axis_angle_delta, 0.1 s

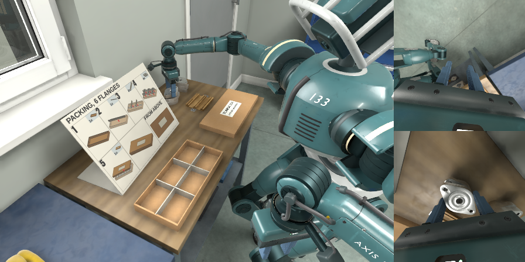R 415 -578 60, 1 1 -100, 22 -98 0, 63. L 310 298 180, 0 0 -100, 100 0 0, 36. Base. Camera 515 497 679, -16 -76 -63, -98 21 0

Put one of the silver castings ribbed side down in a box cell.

right position: -0.1 0.0 2.2; rotation: -0.55 -0.83 -0.07 0.1; gripper: 5.3
left position: 0.0 0.0 0.0
base: 0.0 0.0 0.0
